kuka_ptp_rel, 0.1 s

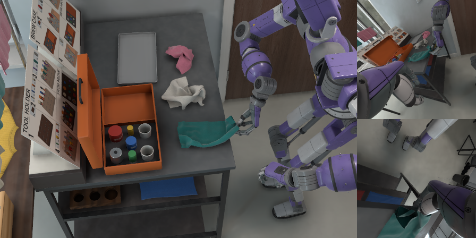R joints 62 25 -91 123 11 -75 -67, 351 46 803, 87 10 -48, -47 48 -74, 0, tips 6 54 120, 21 44 123, 4 68 125, -12 54 121. L joints 114 115 -115 122 117 -42 -66, 282 368 902, 6 -7 -100, -64 77 -9, 30, tips 15 -24 125, 21 -69 125, 4 -69 125, -12 -70 122. Torso joints 447. Base. Camera 709 1197 2507, -6 -58 -81, -99 13 -2

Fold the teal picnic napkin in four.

R: PTP_REL {A1 -0.69, A2 0.05, A3 -0.65, A4 0.13, A5 -2.12, A6 0.03, A7 0.45}
L: PTP_REL {A1 -0.01, A2 0.07, A3 0.02, A4 0.06, A5 -0.01, A6 -0.01, A7 -0.01}
